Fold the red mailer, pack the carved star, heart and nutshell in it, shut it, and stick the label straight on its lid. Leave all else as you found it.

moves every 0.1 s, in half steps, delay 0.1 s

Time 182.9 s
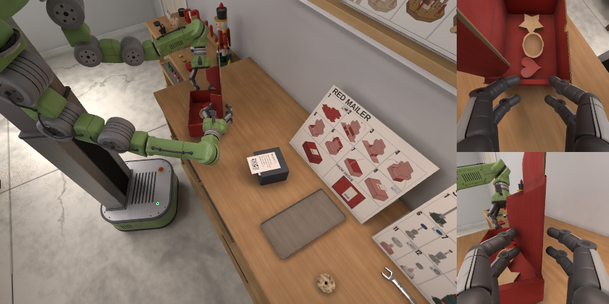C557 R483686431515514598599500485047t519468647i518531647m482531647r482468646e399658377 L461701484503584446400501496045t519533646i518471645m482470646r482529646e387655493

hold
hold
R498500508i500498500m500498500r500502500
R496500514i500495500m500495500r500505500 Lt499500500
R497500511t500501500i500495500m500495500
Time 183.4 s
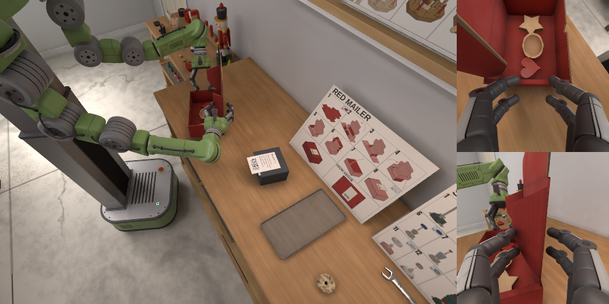C557 R484686432516514598599500484048t518467647i518531647m482531647r482469646e399658378 L461701484503584446400500496045t519532646i518471645m482469646r482531646e387655493

Ri500495500m500495500r500505500 Lr500501500
Ri500495500m500495500r500499500
Ri500495500m500495500r500499500
Ri500495500m500495500
Ri500495500m500495500
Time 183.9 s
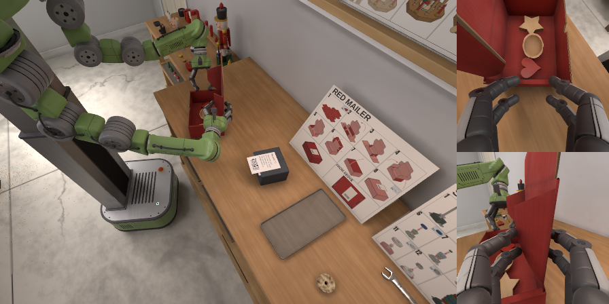C557 R483686433516514598599500484039t518468647i518523647m482523647r482472646e399659378 L461701484503584446400501495045t519533646i518471645m482469646r482532646e387655493

Ri500495500m500495500
Ri500495500m500495500
R501500502t500506499i500493498m500493498r500507499
Rt500518495i500479491m500479491r500523493
R501500502t500527490i500468482m500468482r500535485
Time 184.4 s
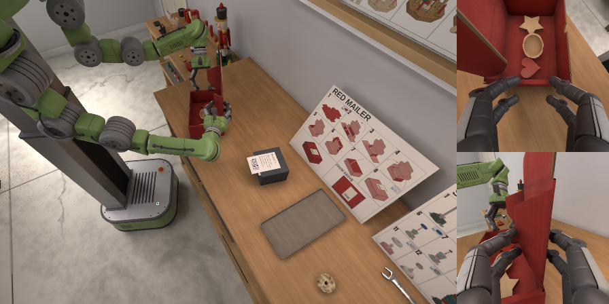C557 R483686433516514598599500484030t518470647i518516646m482516646r482474646e399659378 L461701484503584446400500495045t519533646i518471645m482469646r482532646e387655493

Rt500524490i500470482m500467480r500532484
Rt500514494i500483490m500475484r500520490
Rm500475485
Rt500506498i500491496m500487494r500511496
R496500498t500499500i500499500m500500501r500501500
R496500493i500501500m500501500r500499500
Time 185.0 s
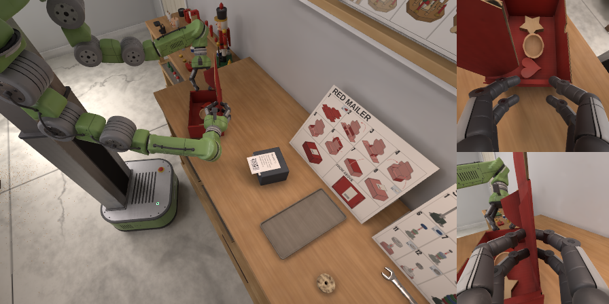C557 R484686434515514598599499484005t518483643i518504641m482507643r482488642e399659378 L461701484503584446400500496045t519533646i518472645m482469646r482532646e387655493

R497500486t500499500m500501500r500498500
R496498468500498500500t500498500i500501499m500501499r500498500
R495500443500494500500t500498500i500501499m500501499r500497500
R496484424496492500500t500498499i500501498m500500498
R495456418487490501500m500499498
